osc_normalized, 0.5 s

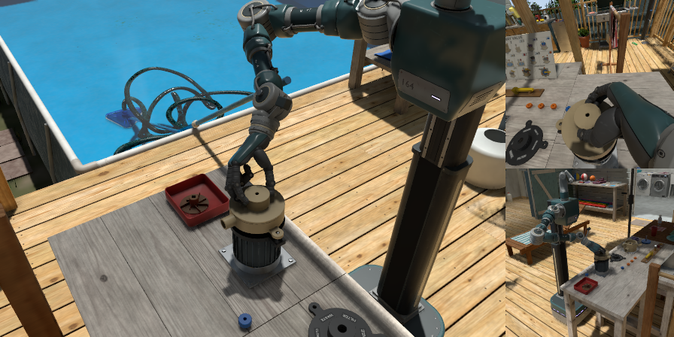R 485 -74 204, 13 68 -72, 98 -19 -1, 48, tips 15 15 124, 24 77 125, 6 79 125, -10 43 56, -22 42 51. Base. Camera 907 528 856, -44 -65 -62, -82 57 0

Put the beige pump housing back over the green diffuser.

[0.002, 0.000, -0.051, 0.000, 0.000, 0.000, 0.33, 0.000, 0.000, 0.000, 0.000, 0.000, 0.000, 0.000, 0.000, 0.000, 0.000, 0.000, 0.000, 0.000, 0.000, 0.000, 0.000, 0.000, 0.000]
